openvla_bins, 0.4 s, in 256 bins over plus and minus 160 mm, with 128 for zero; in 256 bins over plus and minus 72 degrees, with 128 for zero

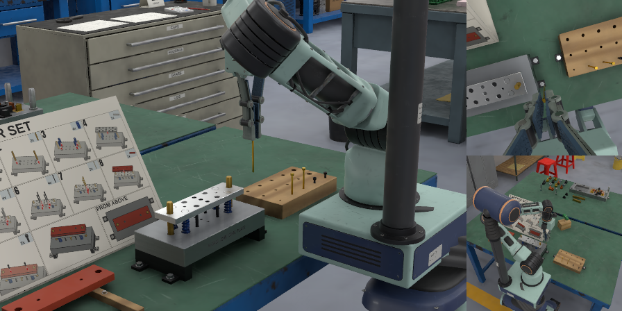R 38 -53 1569, 2 94 33, 63 -27 73, 6. Base. Camera 1484, -1 -95 -32

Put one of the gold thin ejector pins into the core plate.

84 129 72 128 128 128 0 128 128 128
